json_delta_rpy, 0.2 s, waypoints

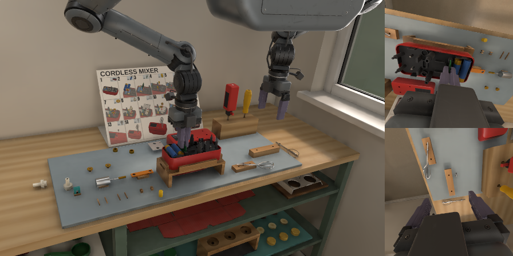R 254 -257 201, 0 0 -100, 100 5 0, 94. L 230 100 136, 0 0 -100, -4 100 0, 5. Base. Camera -599 491 642, 80 -41 -44, -42 -91 7

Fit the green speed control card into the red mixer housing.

{"right": {"position": {"x": 1.1, "y": -0.2, "z": -0.1}, "rotation": {"roll": -0.1, "pitch": 0.0, "yaw": -0.1}}, "left": {"position": {"x": 0.0, "y": 0.0, "z": -1.0}, "rotation": {"roll": 0.1, "pitch": 0.0, "yaw": 0.8}, "grip": 0.16}, "base": {"forward": 0.2, "left": 0.1, "turn_left": 0.0}}
